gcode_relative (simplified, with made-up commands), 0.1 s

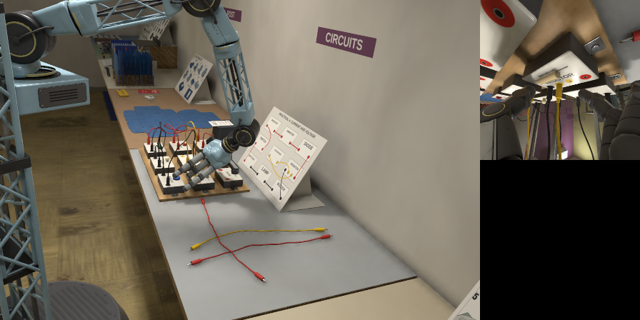R 537 -214 70, -18 67 -72, -96 -29 -2, 81, tips 0 -59 177, 30 124 157, 0 45 176, -30 125 157. Base. Camera -431 -1201 712, 72 58 -39, 65 -76 8

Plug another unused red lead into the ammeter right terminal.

G91 G1 X2.5 Y-6.6 Z11.0 A0.0 B0.0 C0.0 S71.6
M100 (thumb) 0.0 3.1 -1.8
